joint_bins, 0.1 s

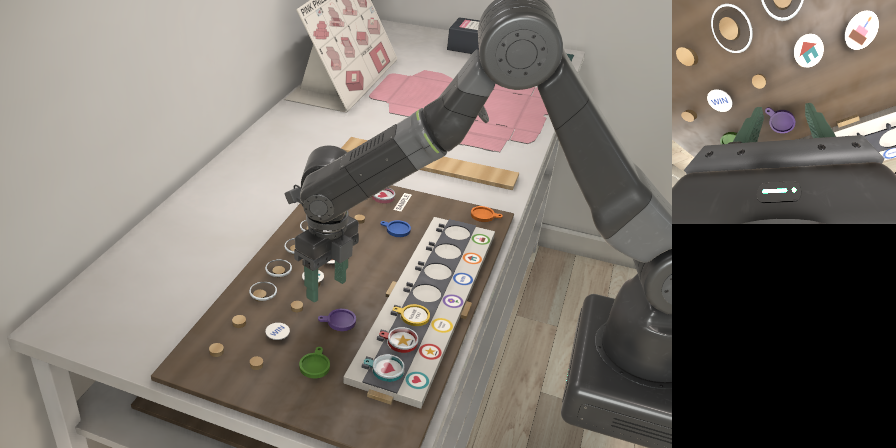R joints -14 48 80 0 52 35, 598 71 67, 0 0 -100, -36 -93 0, 61. Torso joints 447. Base. Camera 223 1006 886, 30 -77 -56, -93 -37 2

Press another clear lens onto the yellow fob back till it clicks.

129 136 112 127 136 116 141 128 128 128 128
